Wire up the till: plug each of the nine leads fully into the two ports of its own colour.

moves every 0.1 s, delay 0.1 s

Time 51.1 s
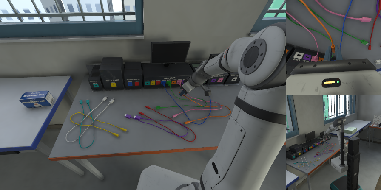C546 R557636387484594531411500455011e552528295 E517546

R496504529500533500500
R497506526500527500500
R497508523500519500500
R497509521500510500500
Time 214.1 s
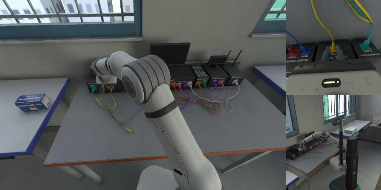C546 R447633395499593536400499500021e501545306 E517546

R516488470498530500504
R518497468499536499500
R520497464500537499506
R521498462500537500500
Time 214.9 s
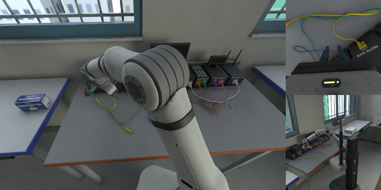C546 R463629366528594519445499584027e504536294 E517546

R521506458499537500500
R520507457499537500500
R519508459499537500500
R518510461500537500500
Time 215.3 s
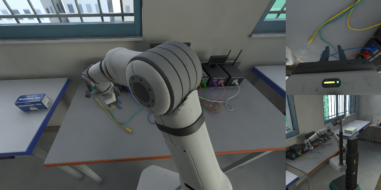C546 R470632351533594504488499599027e507532289 E517546

R517511462500535500500
R514510466500531500500
R512509472499526500500
R509507479499520500500
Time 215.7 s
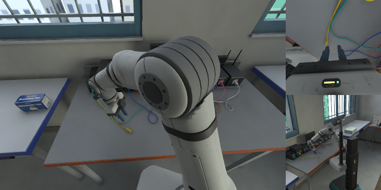C546 R477637335531594487539500592027e511530286 E517546

R507505485500514500500
R504503490500509500500
R502502494500506500500
R501501497500504500500
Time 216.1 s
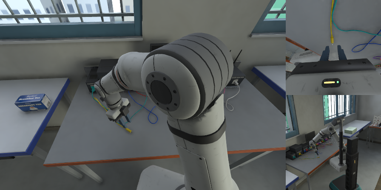C546 R479638330529594483552500585027e513529285 E517546

R501500498
hold
hold
hold
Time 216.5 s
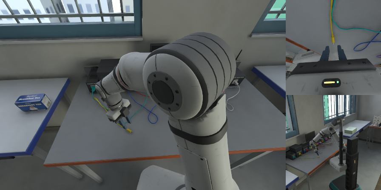C546 R479638329528594482554500584027e513528285 E517546

R500504500
R499509500
R499518500499499500500
R499524500
R499524501
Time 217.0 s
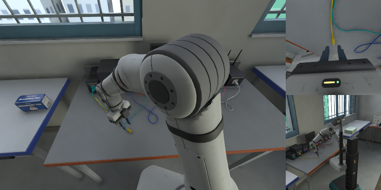C546 R479644329528594482553501584027e510531288 E517546

R500520500
R500514500
R500510500
hold
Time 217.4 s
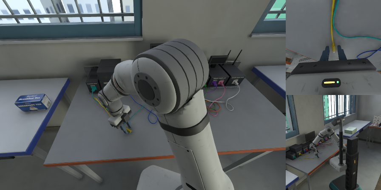C546 R479651330528594481553501585027e508533291 E517546

hold
R500501500500500500473
hold
hold
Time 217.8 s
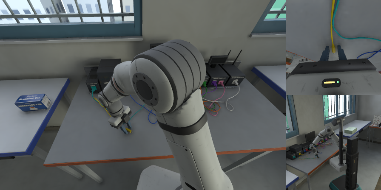C546 R479652330528594482553500585020e507533291 E517546

hold
hold
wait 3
R500494499500499500500
R501485500500498500500
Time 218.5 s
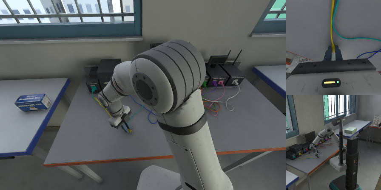C546 R479651330529594482553500585011e508533291 E517546

R505470506500496500500
R509462512500492500500
R512469518500481500500
R513482521500471500500
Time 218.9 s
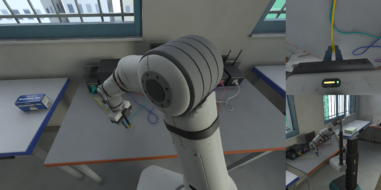C546 R481639333530594485545500589011e513529286 E517546

R516492525500465499500
R519494529500464500500
R521495532500464500500
R520496533500465500500
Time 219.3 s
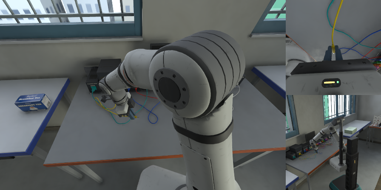C546 R489635345533594502491500600011e517527285 E517546

R519496533501465500500
R519497532501464500500
R520498533500464500500
R520500535500464500500
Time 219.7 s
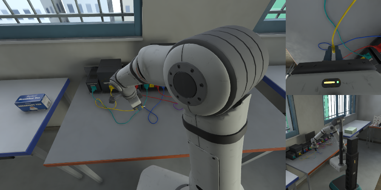C546 R496634357529594517449500586011e522526285 E517546

R521501536500464500500
R522502535501464500500
R521503536501465500500
R520504535500465500500
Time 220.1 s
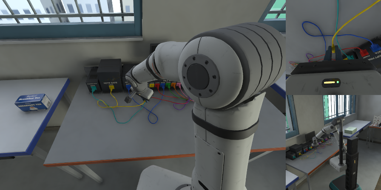C546 R505635372516594530414499550011e528526288 E517546

R519505533500465500500
R517506530501467500500
R513507527501474500500
R509508524500483499500
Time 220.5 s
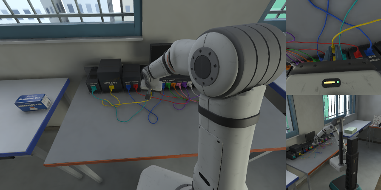C546 R513637385501594534400499506011e532528295 E517546

R505510520500491499500
R502510517
R501509513
R500506508
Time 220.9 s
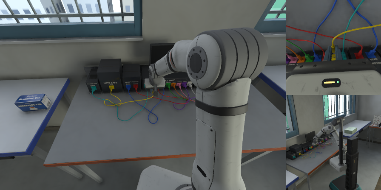C546 R514641394498594534400500494011e533532302 E517546

R500503504
hold
hold
R500500500
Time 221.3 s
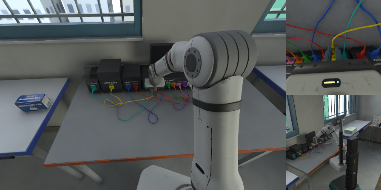C546 R515643395498594534400500494011e532532303 E517546

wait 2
R499499503
R499499507501500501500
R499499510502500501500
R500499511502500500500
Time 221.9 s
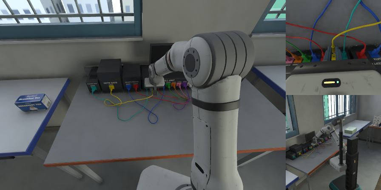C546 R514642398497593536400499494011e532533304 E517546

R500500510
R500501508501500500500
R500500507
R499499506
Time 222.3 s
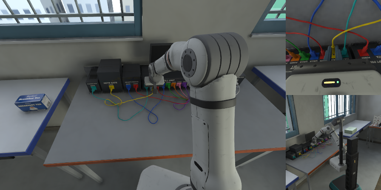C546 R514643401497593537400499494011e532535306 E517546

R499499507
R499499507
R499500508
R499500507
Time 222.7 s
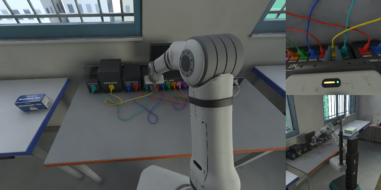C546 R514642404497593536400499495011e532536308 E517546

R499500508
R498500510
hold
R499500506
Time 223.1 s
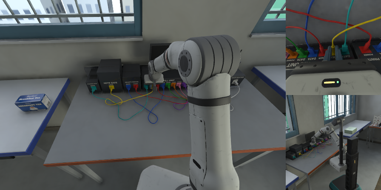C546 R514642406497593535400499495011e532537310 E517546

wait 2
R499500503
R499500501502500500510
R499500500
hold
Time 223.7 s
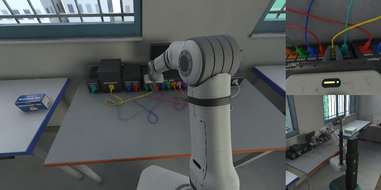C546 R514642405498593537400499495021e532536309 E517546

hold
hold
hold
R500493498
R501485495
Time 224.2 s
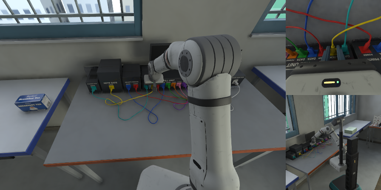C546 R514642405497593537400499494021e532536308 E517546

R502472487
R503463478500500500503
R504460465
R506463454500500500506
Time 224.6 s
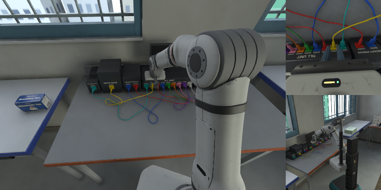C546 R515628396497593537400499494022e534528296 E517546

R508467447
R508469445
R507473449
R507476456499499500503
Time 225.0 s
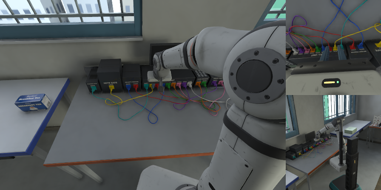C546 R518616375497592538400499494027e539520272 E517546

R505483468
R503489480499500500500
R501495491
hold
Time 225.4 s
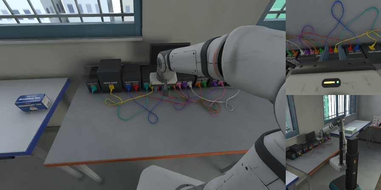C546 R519610365497593537400499494030e541518261 E517546

hold
hold
hold
hold
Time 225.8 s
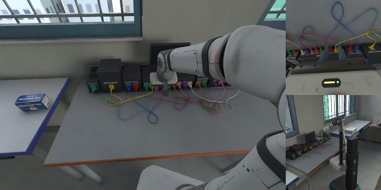C546 R519610365497593537400499494030e541518261 E517546

hold
hold
hold
hold
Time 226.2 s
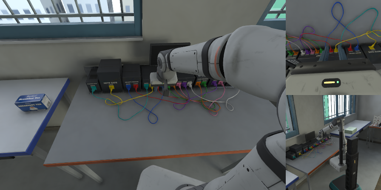C546 R519610365497593537400499494030e541518261 E517546

hold
hold
hold
hold
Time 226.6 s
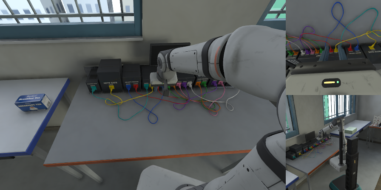C546 R519610365497593537400499494030e541518261 E517546

done
